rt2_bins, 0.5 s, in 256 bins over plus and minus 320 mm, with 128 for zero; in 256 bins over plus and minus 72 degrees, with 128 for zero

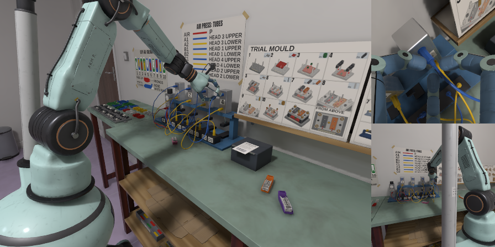R 612 28 234, 72 -34 -60, -69 -38 -61, 20, tips 0 -18 133, 15 9 132, -15 9 133. Base. Camera -111 -610 438, 60 73 -34, 77 -64 -2

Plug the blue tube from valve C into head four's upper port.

0 94 143 150 136 130 108 215 128 127 128 129 129 128 127 128 128 128 128 128
